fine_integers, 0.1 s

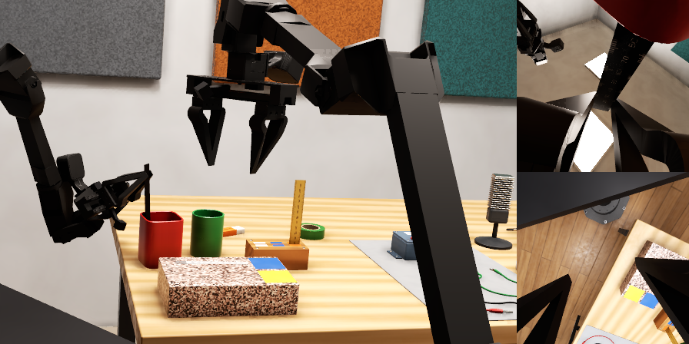R 289 -44 266, -4 -3 -100, 1 100 -3, 66. L 483 304 155, 23 -74 63, 96 29 0, 17. Camera -459 -618 451, 80 57 -21, 59 -80 8
28882,-4362,26584,-105,-30999,498,6600,48262,30416,15484,5621,7643,-11896,1685

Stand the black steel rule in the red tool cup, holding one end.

28881,-4357,26602,-115,-31001,478,6600,48161,30502,13816,5619,7641,-11921,685
